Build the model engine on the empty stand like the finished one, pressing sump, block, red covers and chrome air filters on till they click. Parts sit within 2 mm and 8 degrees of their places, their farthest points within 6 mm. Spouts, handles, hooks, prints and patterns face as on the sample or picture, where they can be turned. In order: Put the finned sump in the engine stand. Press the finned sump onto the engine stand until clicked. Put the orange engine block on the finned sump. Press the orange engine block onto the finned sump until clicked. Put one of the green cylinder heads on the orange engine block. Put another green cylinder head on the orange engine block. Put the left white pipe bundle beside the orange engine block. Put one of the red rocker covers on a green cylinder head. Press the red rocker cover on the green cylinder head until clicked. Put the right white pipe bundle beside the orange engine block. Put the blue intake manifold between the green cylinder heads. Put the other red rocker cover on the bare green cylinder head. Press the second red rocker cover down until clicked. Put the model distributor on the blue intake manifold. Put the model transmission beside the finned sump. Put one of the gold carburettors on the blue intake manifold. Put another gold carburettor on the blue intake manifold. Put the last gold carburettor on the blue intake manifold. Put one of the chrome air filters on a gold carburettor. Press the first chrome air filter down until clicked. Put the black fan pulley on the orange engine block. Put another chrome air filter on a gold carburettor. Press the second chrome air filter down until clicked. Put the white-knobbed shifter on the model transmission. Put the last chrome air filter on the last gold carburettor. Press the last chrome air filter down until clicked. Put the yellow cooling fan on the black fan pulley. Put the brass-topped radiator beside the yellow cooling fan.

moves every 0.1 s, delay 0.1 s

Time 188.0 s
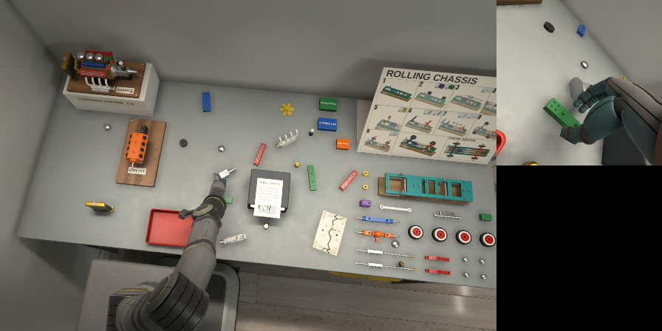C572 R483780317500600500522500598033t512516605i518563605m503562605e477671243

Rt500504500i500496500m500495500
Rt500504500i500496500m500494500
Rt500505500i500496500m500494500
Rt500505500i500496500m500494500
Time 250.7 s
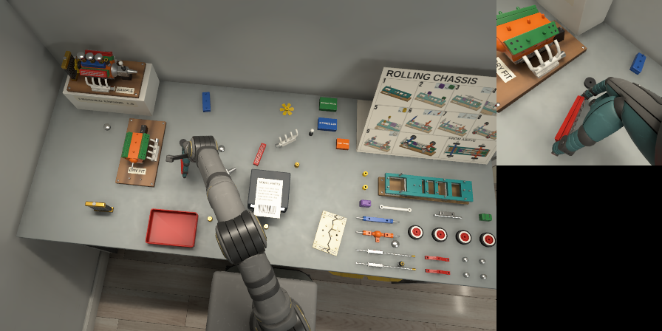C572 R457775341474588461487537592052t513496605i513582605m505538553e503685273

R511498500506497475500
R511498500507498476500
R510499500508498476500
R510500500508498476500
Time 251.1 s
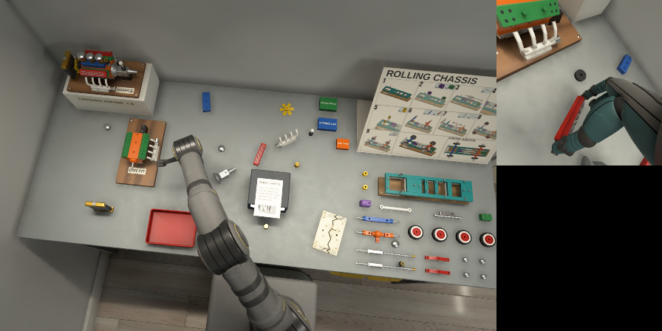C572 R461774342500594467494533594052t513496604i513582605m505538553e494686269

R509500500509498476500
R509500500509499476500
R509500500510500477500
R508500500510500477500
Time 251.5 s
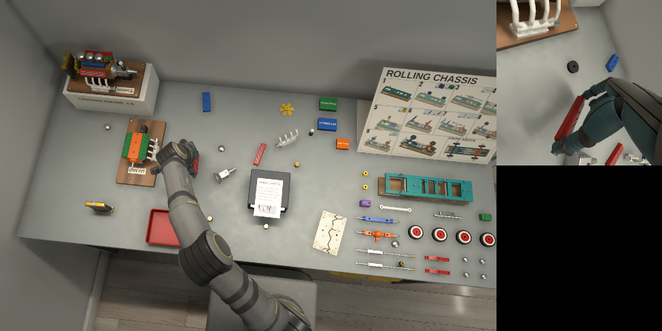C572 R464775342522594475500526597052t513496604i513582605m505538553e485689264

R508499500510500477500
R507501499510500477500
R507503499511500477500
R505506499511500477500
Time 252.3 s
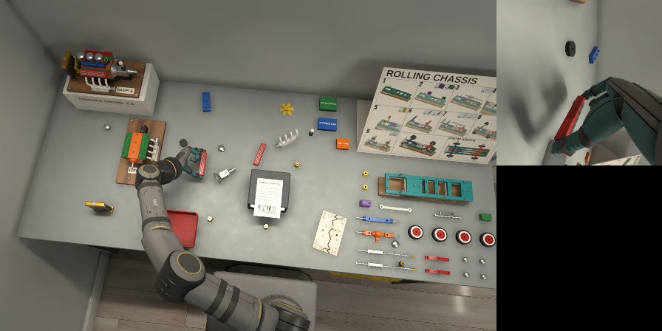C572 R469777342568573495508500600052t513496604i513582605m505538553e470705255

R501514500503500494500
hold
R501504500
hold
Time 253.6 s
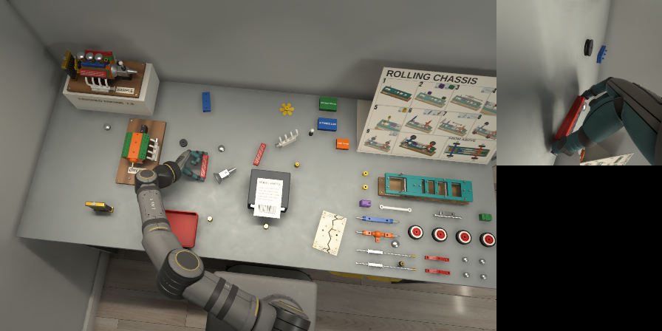C572 R470783342574567494508500600052t513496604i513582605m505538553e469714257

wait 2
Rt500509501i500491501
Rt499500500i500499500
Rt500499500i500501500
Rt500499500i500502500
Rt500499500i500502500
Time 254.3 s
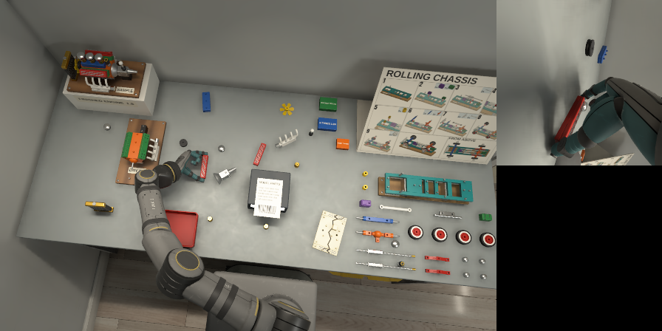C572 R470783342574567494508500600055t513493604i513584605m505538553e469714257

Rt500498500i500502500
Rt500495499i500504499m500499503
Rt500496499i500504498m500498506
Rt500498499i500502499m500498506
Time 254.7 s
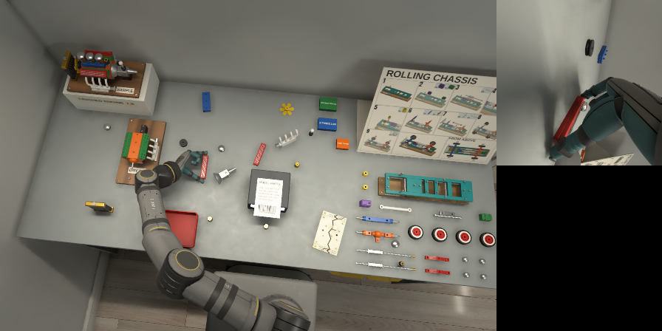C572 R470783342574567494508500600060t513490603i513588604m505537554e469714257

Rm500500506
Rt500501500
Rm500501503
hold
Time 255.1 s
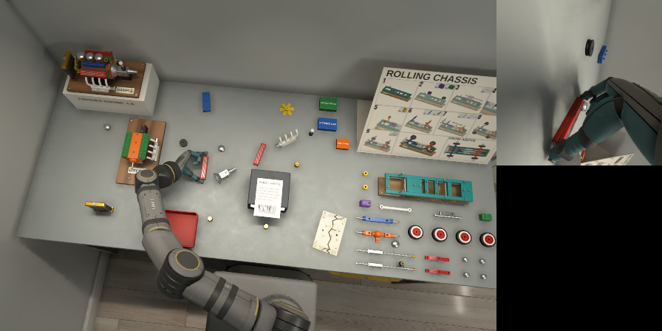C572 R470783342574567494508500600059t513489603i513586605m505537561e469714257

Rm500500501
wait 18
R498498501
R495495501
R490490501
R486486501
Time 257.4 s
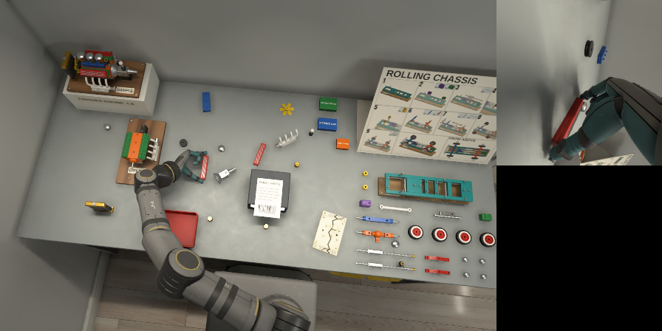C572 R469783342574567494508500600059t513490603i513586605m505537562e469714257

R485484501
R486486502
R490489501
hold
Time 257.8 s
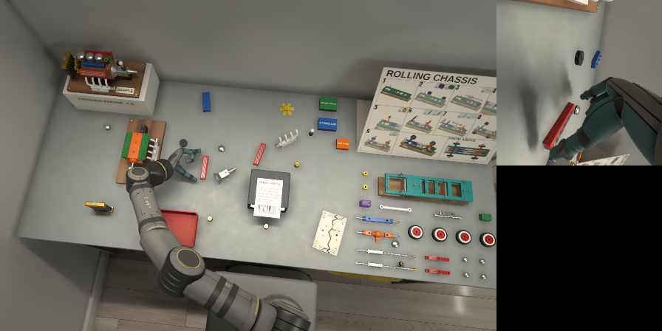C572 R465779343574567494508500600059t513490603i513586605m505537562e469714258

hold
hold
hold
hold
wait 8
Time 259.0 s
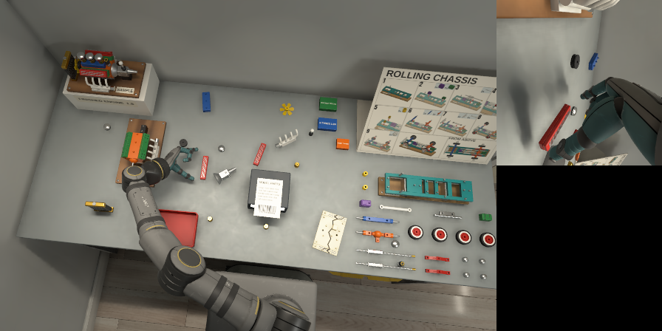C572 R463777343574567494508500600060t513490603i513588604m505537562e469715259

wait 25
Rm500500501
Ri502502499m500501513
Ri503502500m499513531
Ri504502500m498540540
Rm499550530
Rm500537513
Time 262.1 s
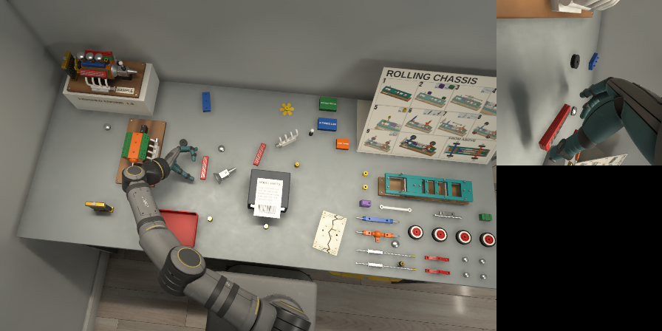C572 R463777343574567494508500600071t513490603i516589604m503558600e469715259

Ri501500500m500522501
hold
hold
hold
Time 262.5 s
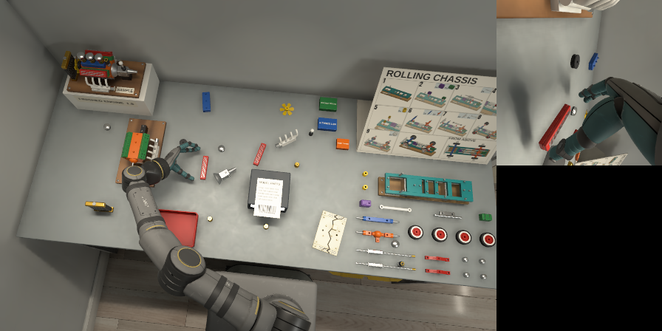C572 R463777343574567494508500600081t513490603i517588605m503588605e469715259

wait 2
R500499500499498501500t500503501i500499500m500499500
R500498500498496502500t500512501i500493500m500493500
R501497500496491505500t500517501i500489500m500488500
R503496500495486507500t500515501m500488500
R505496499493482509500t500513500i500490499m500488500
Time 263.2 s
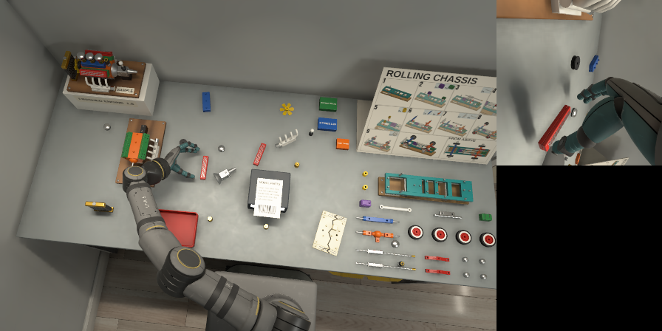C572 R463777343573569496504502600070t513499604i517580606m503584605e469712258

R505497498492480510500t500506500i500489500m500488500
R505497498491479510500t500504500i500494500m500489500
R506498498491479510500t500503500i500495500m500495500
R506497499492478510500t500501500i500499500m500501500
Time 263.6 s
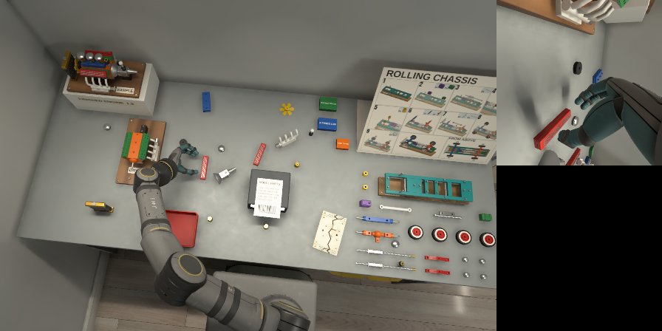C572 R464776343565576504483510598046t513510604i517568605m503569605e472700254

R507497499492479511500t500507500i500495500m500499500
R507497499491479511500t499500500i500499500m500499500
R507498499491479511500t500506500i500496500m500496500
R506498499491479511500t500499500i500501500m500498500
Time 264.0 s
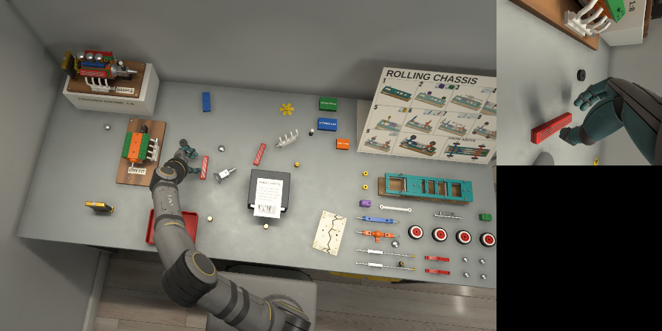C572 R465776343554583511459515590039t513514604i517565605m503567605e479689255

R506498499491479511500m500499500
R506497500491479511500
R507497500491478511500
R507497500491478511500
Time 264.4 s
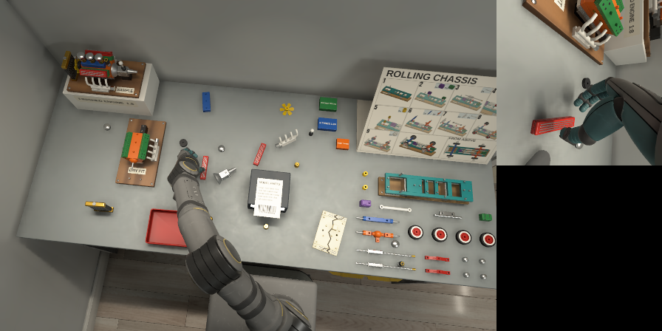C572 R466776342541590514437518576039t513514604i517565605m504565605e492681261

R507497500492478511500
R507497500492479511500
R507497501491479511500
R506497501491479511500
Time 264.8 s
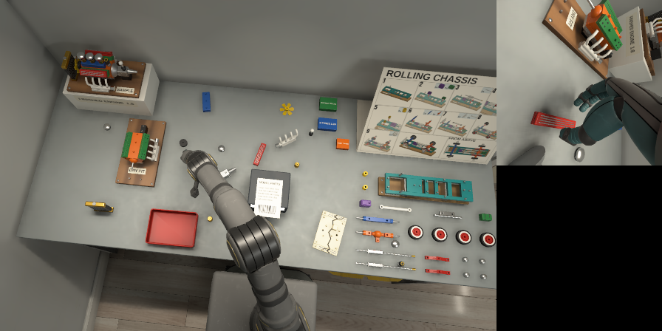C572 R468775342528595514419516556040t513513604i517566605m504565605e511679271

R506497501491478511500
R506497501491478511500
R507497501491478511500
R506499501492480511500
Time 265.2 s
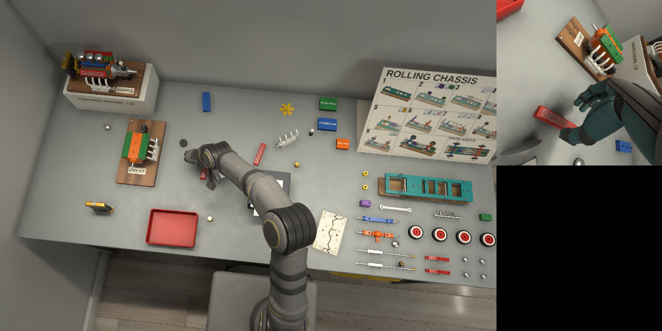C572 R469775342514599509406510534040t513513604i517566605m504565605e528685278

R506501501493482510500
R505504501494487508500
R504505500496491505500
R502505500
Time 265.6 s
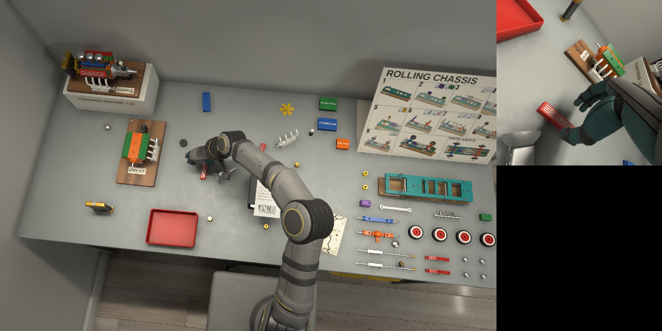C572 R470775342503600503401503515040t513513604i517566605m504565605e538694284

hold
hold
hold
hold
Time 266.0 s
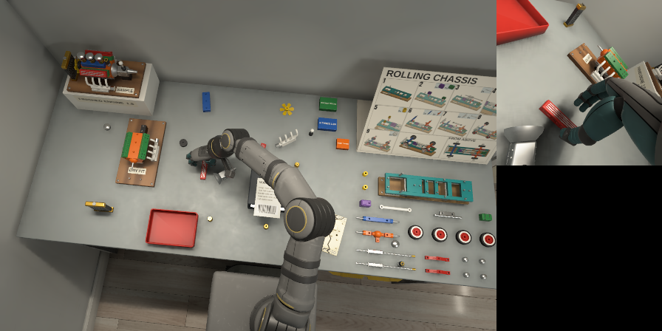C572 R471776342500600500400500509040t513513604i517566605m504565605e539697285

R500507498t500505500i500495500m500495500
R500515497
R501519496m500495500
R501517498t500504500i500495500m500495500
R501511499t500504500m500495500
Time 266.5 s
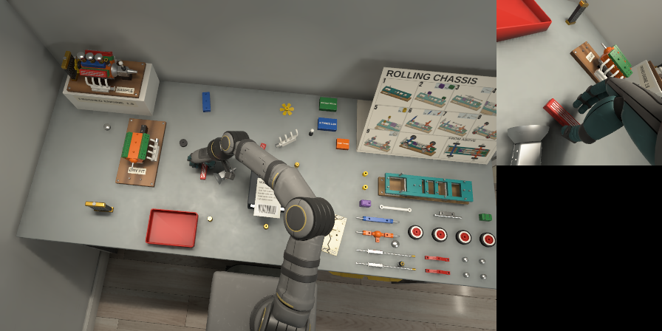C572 R471780341500600500400500509031t513517604i517561605m504561605e539698286

Rt500504500i500496500m500495500
Rt500504500i500495500m500495500
Rt500504500m500495500
Rt500504500i500495500m500495500
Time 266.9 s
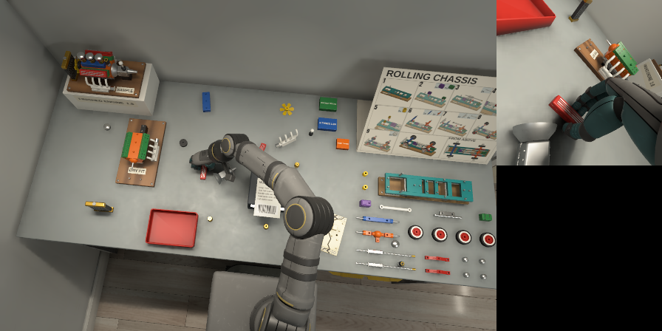C572 R471783341500600500400500509022t513522605i517556605m504555605e539700286

Rt500504500i500495500m500495500
Rt500505500i500495500m500495500
Rt499500500m500500499
Rt500506498i500498499m500498499
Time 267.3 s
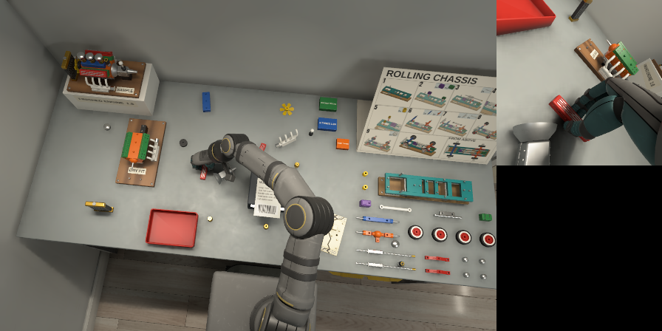C572 R471783341500600500400500509014t513524605i517551606m504550606e539700286

Rt501512496i500495498m500497498
Rt501516495i500493497m500495498
Rt501514496i500492497
R500497500i500491497m500494498
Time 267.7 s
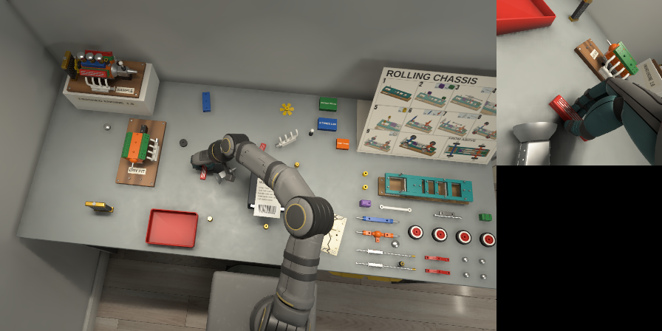C572 R471783341500600500400500509013t513526604i518551605m503551605e539700286

R498492500500500501500
R493486502501500505500i499492497
R485480504502499510500
R476477507502499516500
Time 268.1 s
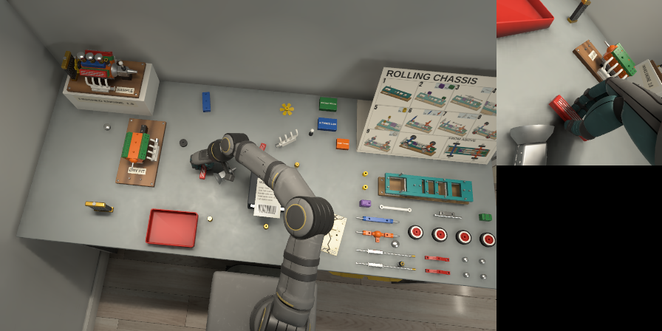C572 R470781341499600500400499509012t513526604i518551605m503550606e539699286

R469476510503499520500
R464476512504499523500
R461476512504499525500
R460476513505500526500
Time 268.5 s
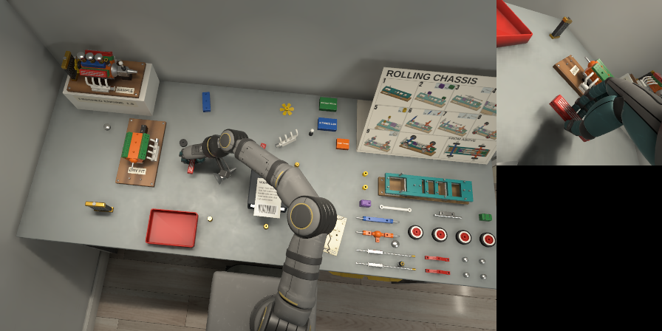C572 R462775344483598503402483508012t513526604i517551605m503550606e542704287

R460477512504500526500
R461478512505500526500
R461478512504499526500
R462482512504499524500
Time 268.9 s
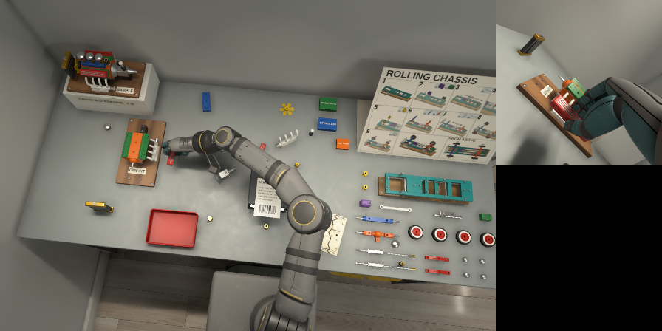C572 R446766348453588507412453505012t513526604i517551605m503550606e542716290

R465488510503500520500
R471496508503500515500
R480501504
R488503502
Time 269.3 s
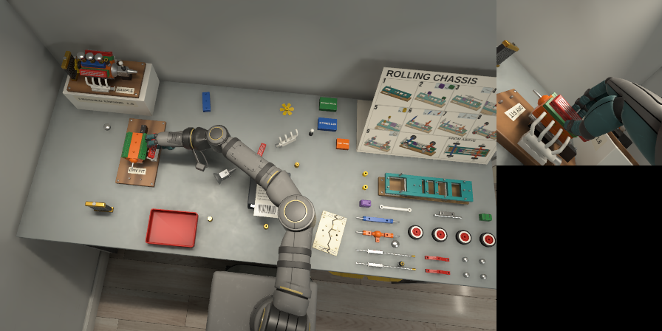C572 R435761351435575510424435503012t513526604i517551605m503550606e536728292

hold
hold
hold
hold
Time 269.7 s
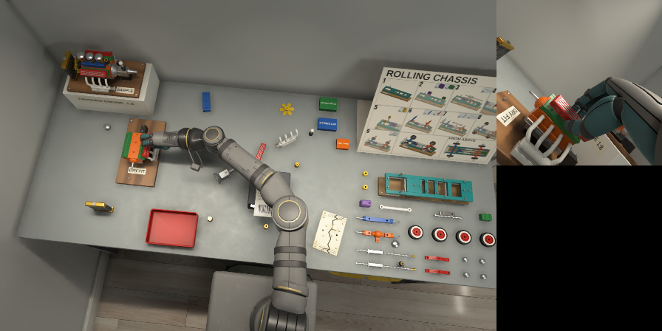C572 R430762352431572511428431502012t513526604i517551605m503550606e533731292

R501500499501501501500
R501500499502501502500
R500501499502501502500
hold
R499501500
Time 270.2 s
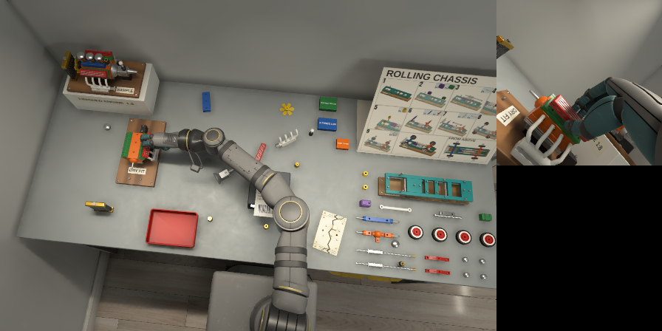C572 R430762352430570512429429501012t513526604i517551605m503550606e533732292

R499501500
R499502500
R498502500
R498502500
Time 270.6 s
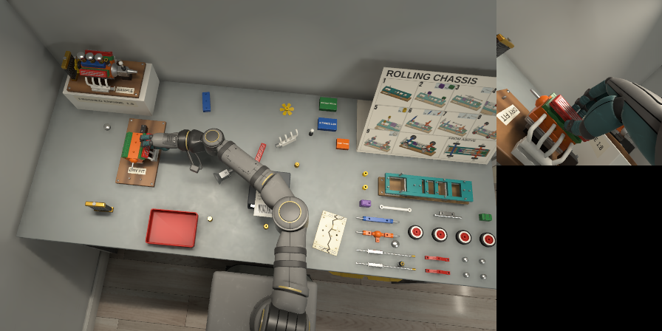C572 R430763352430570513429429501012t513526604i517551605m503550606e533733292

R498502500
R499501500
hold
hold
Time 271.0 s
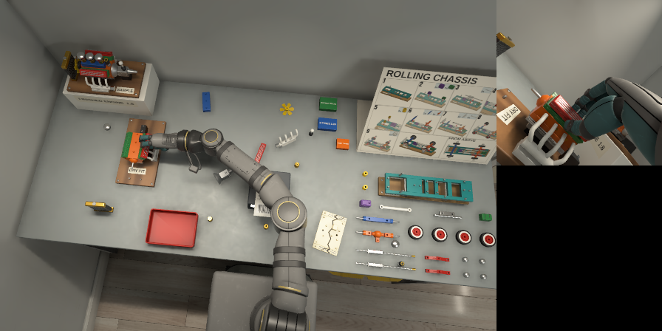C572 R429764352430570513429429501012t513526604i517551605m503550606e532734292

hold
Rt500511497i500494498m501495498
Rt500509498i500495499m501496498
R501499500t500508498i500496499
Rt500507498m500497498
Rt500506499i500497499m500497499
hold
Rt500505499
Ri500497499
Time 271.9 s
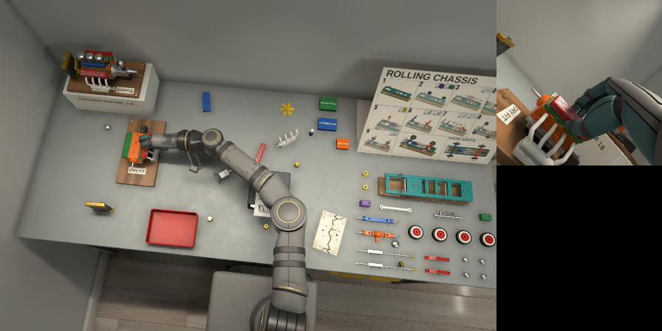C572 R429763352430570513429429501013t513525605i517551605m504551606e532734292

Rt500503499i500499499m500498499
Rt500501500i500500501m500500499
Rt500499500i500501500m500501500
Rt500498500i500502500m500502500
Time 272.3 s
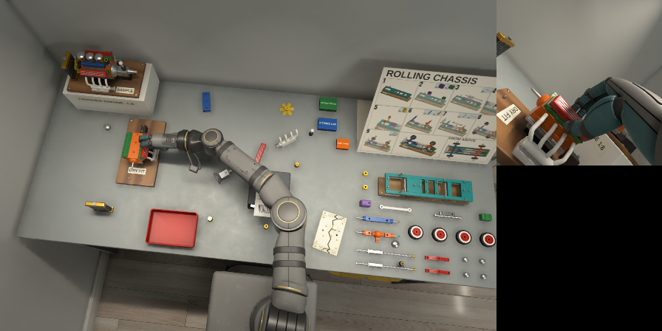C572 R429764352430570513429429501015t513524605i518552606m504551605e532734292

Rt500498500i500502499m500502500
Rt500497500i500503500m500503500
Rt500494500i500507500m500508500
Rt500496500
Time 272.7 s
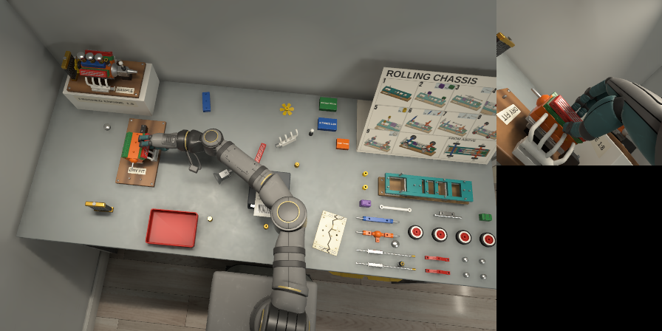C572 R429763352430570513429429501020t513522605i518555605m504554605e532734292

hold
hold
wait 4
R503498499
R506494499
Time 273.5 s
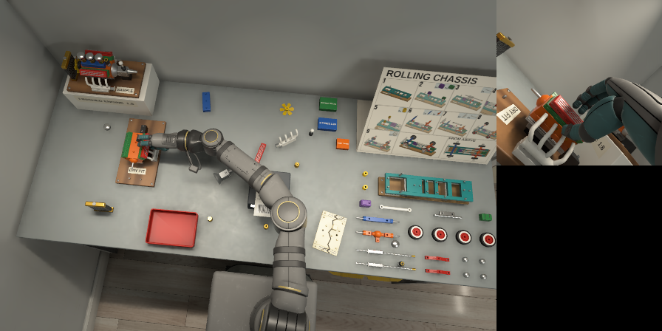C572 R429763352430570513429429501029t513519605i518560605m503560605e532734292

R510491499
R511489498
R510491499
R507494498
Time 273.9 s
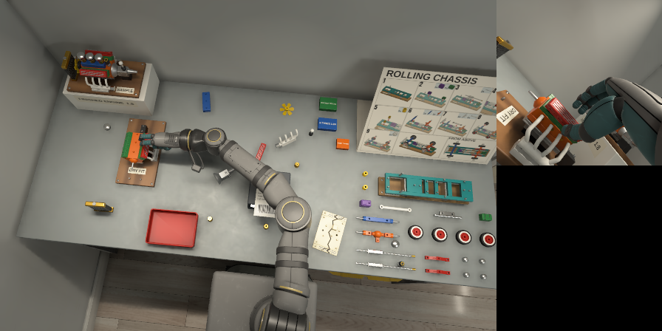C572 R431761352430570513429429501029t513519605i518560605m503560605e535732292

hold
hold
R500499500
R500499500
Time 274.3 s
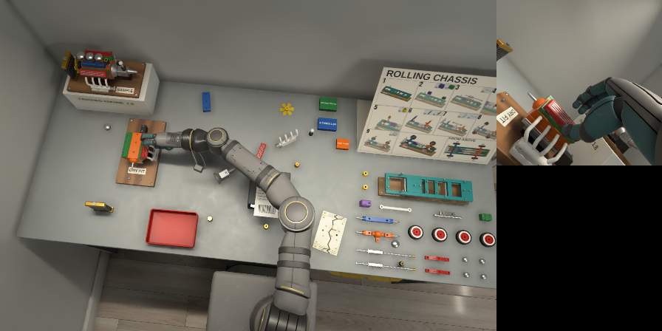C572 R433760352430570513429429501029t513519605i518560605m503560605e537731292

Rt500506500i500498500m500497500
Rt500508500i500495500m500494500
R500499500499499500500
R500500500499498500500t500506500i500495500m500494500
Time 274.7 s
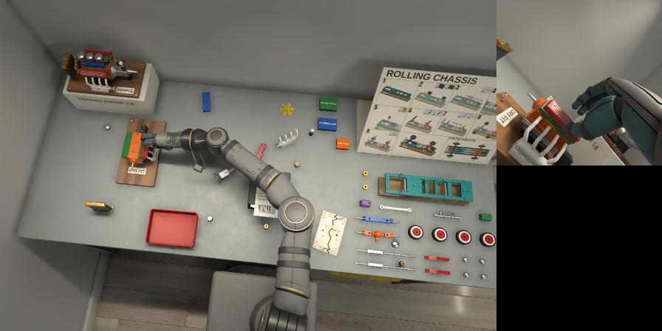C572 R433760352430570513429429501023t513522605i518558605m504558606e536731292

R499500500498498500500t500506500i500495500m500494500
R500500501498498500500t500506500i500495500m500494500
R499500500t500506500i500495500m500494500
R499500500498498500500t500506500i500495500m500494500
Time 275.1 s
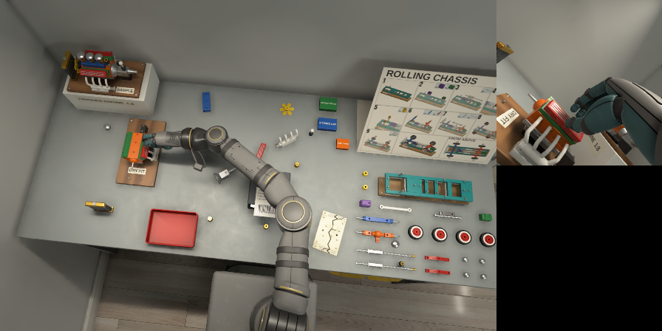C572 R432760352430571510429429501008t513530605i518552605m504550606e535731292

R499501500t500506500i500495500m500494500
R498503500t500504499i500495500m500494499
R496505501i500494500
R494507500t500503499i500498500m500499500
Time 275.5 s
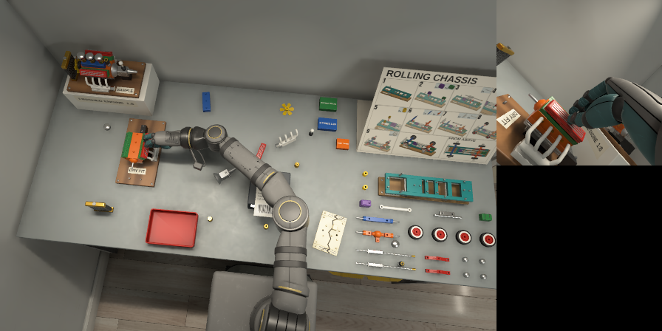C572 R432761352430571508429429501000t513536605i518547606m504544606e533731292

R492507501t500507498i500496498m500498499
R492509501t501512495i499494496m500497498
R489512501t501514494i499492496m500496497
R487513500t501514494m500496498
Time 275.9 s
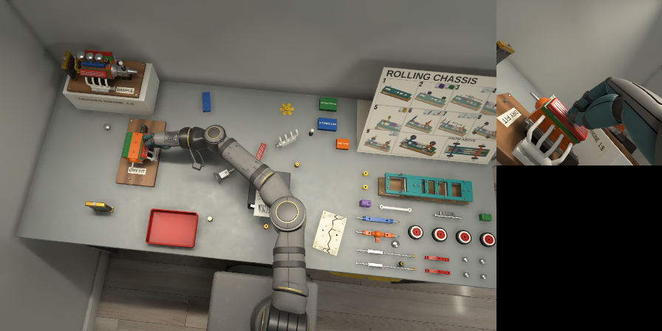C572 R431762352429570508429429501000t513537604i517545605m503542605e531732292

R486513501
hold
hold
R487512501
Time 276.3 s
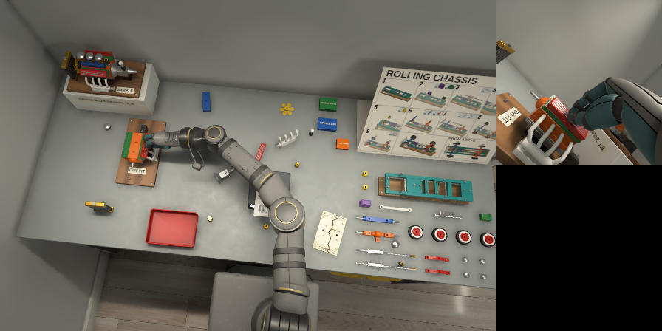C572 R431762352429570508430429501000t514538604i517545605m503540604e530733292

R488511500
R491506500
R494501499
R499495499
R503490498
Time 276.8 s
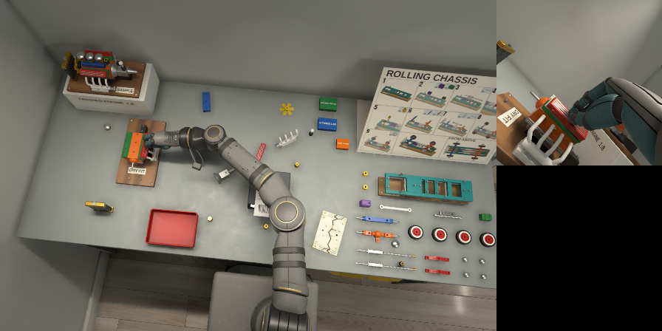C572 R431762352430571507429429501000t513538604i517545605m503540604e530732292

R507488498
R510488499
hold
R505496500
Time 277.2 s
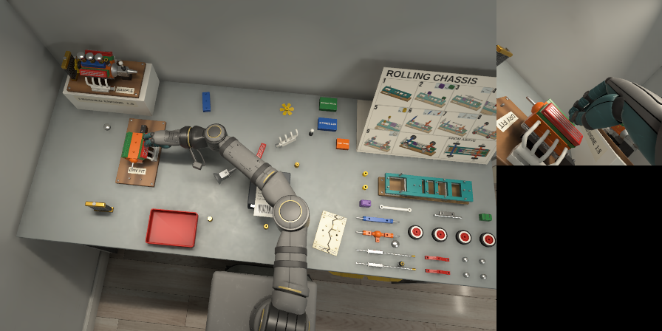C572 R432759352430571508429429501000t513539604i517545605m503540604e533730292

hold
hold
hold
Rt501504499i500496499m501501500
R504499500t500499500i501501500m500505501
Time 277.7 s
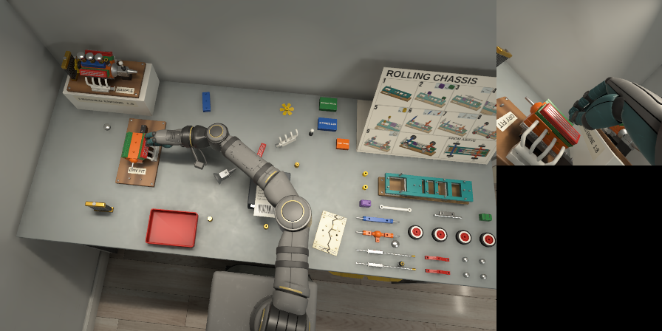C572 R433758352430571508429429501000t513539604i517545605m503540604e535730292

R511499500502499499500t499480503i501518503m499521504
R524499500505499497500t499459502i502536501m499535504
R540500500508498494500t500454499i500540498m500541500
R555501501511498492500
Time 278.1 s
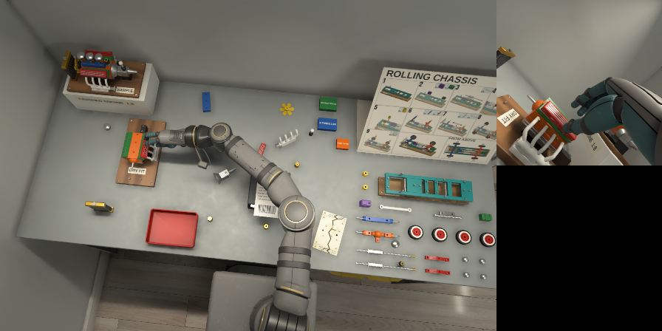C572 R435758352430571508429430499025t512523607i519562608m502558608e537729292

R564502501513497491500t501484497i499512497m501516497
R569502501514497490500
R571503500515496489500
R572503500515496489500
